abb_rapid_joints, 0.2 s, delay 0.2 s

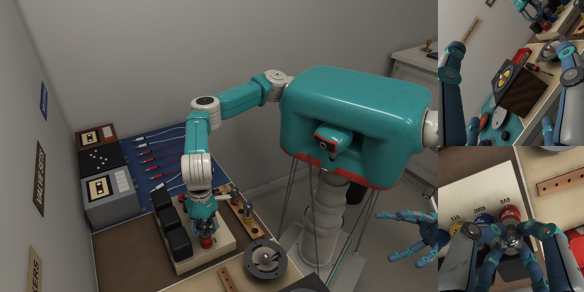R joints 88 34 -68 60 89 -93 42, 590 -163 129, 0 1 -100, 100 1 0, 22, tips 0 -17 123, 17 0 123, 0 18 123, -18 0 122. L joints -11 39 16 143 -98 43 -120, 376 256 197, 72 -69 -7, -69 -71 -11, 126, tips 0 73 123, 73 0 123, 0 -73 123, -73 0 123. Torso joints 381. Base. Camera 942 219 783, -61 -53 -59, -63 77 -5
T_ROB_R: MoveAbsJ [88.4,34.5,-68.0,60.0,89.0,-93.4,42.4], vmax, fine, tool0;
T_ROB_R: g_MoveTo 22.1;
T_ROB_R: Set_thumb [0.0,-17.3,122.6];
T_ROB_R: Set_index [17.4,0.0,122.6];
T_ROB_R: Set_middle [0.0,18.2,122.9];
T_ROB_R: Set_ring [-18.3,0.0,122.2];
T_ROB_L: MoveAbsJ [-10.9,38.8,15.6,143.3,-98.2,42.9,-119.9], vmax, fine, tool0;
T_ROB_L: g_MoveTo 126.1;
T_ROB_L: Set_thumb [0.0,72.7,123.1];
T_ROB_L: Set_index [72.8,0.0,123.1];
T_ROB_L: Set_middle [0.0,-72.8,123.1];
T_ROB_L: Set_ring [-72.8,0.0,123.1];
Set_torso [381.2];
Set_base [0.0,0.0,0.0];

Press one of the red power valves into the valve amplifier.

T_ROB_R: MoveAbsJ [88.1,34.2,-68.1,59.7,88.8,-93.2,42.2], vmax, fine, tool0;
T_ROB_R: g_MoveTo 7.2;
T_ROB_R: Set_thumb [0.0,5.4,109.0];
T_ROB_R: Set_index [-12.8,0.0,102.4];
T_ROB_R: Set_middle [0.0,-14.0,101.7];
T_ROB_R: Set_ring [9.9,0.0,105.0];
Set_base [-0.2,0.0,0.0];
